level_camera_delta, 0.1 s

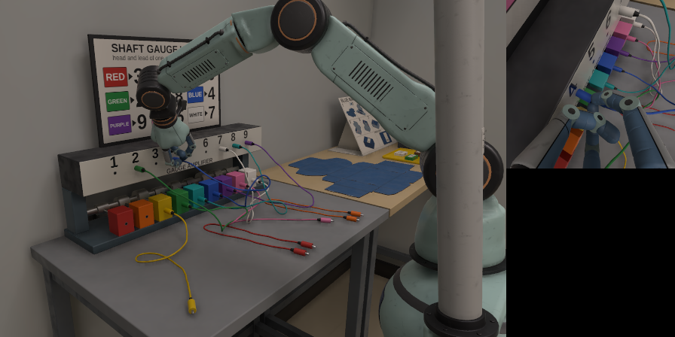R -200 260 1024, 6 78 62, 70 41 -58, 16, tips 0 28 100, 8 5 143, -8 9 144. Base. Camera 1295, 0 27 96, 100 -1 0

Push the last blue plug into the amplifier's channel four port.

R497501504500500501485t500500500i486493491m511491493 B500500500
